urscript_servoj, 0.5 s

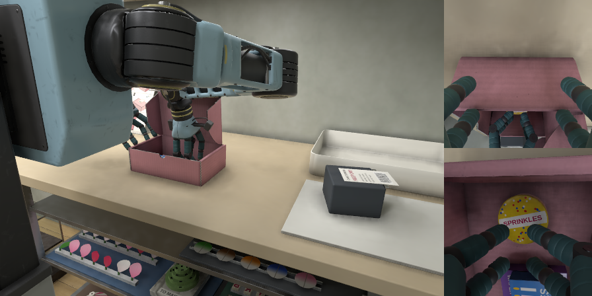R joints 80 24 -97 103 -114 84 82, 451 -47 897, 20 -7 -98, -98 -1 -20, 16, tips 19 -16 131, 19 16 131, -19 16 131, -19 -16 131. L joints 93 60 -113 105 -60 47 27, 452 147 927, 0 -59 -80, 100 0 0, 79, tips 19 48 131, 19 -47 131, -19 -48 131, -19 48 132. Torso joints 726. Base. Camera -280 -494 1223, 85 40 -33, 43 -90 1
servoj([1.3917, 0.4221, -1.6940, 1.7987, -1.9927, 1.4582, 1.4319]) # right
rq_move(219) # right
set_thumb([0.019, -0.016, 0.131]) # right
set_index([0.019, 0.016, 0.131]) # right
set_middle([-0.019, 0.016, 0.131]) # right
set_ring([-0.019, -0.016, 0.131]) # right
servoj([1.6216, 1.0484, -1.9700, 1.8369, -1.0488, 0.8271, 0.4784]) # left
rq_move(74) # left
set_thumb([0.019, 0.048, 0.131]) # left
set_index([0.019, -0.047, 0.131]) # left
set_middle([-0.019, -0.048, 0.131]) # left
set_ring([-0.019, 0.048, 0.132]) # left
set_torso([0.726])
set_base([0.000, 0.000, 0.0000])

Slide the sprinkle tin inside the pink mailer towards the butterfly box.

servoj([1.3665, 0.4266, -1.7070, 1.7618, -2.0021, 1.4261, 1.4016]) # right
rq_move(220) # right
set_thumb([0.019, -0.016, 0.130]) # right
set_index([0.019, 0.017, 0.131]) # right
set_ring([-0.019, -0.017, 0.131]) # right
servoj([1.6146, 1.0354, -1.9759, 1.8264, -1.0560, 0.8232, 0.4798]) # left
set_index([0.019, -0.048, 0.131]) # left
set_middle([-0.019, -0.050, 0.131]) # left
set_ring([-0.019, 0.048, 0.131]) # left
set_base([0.000, 0.000, -0.0002])
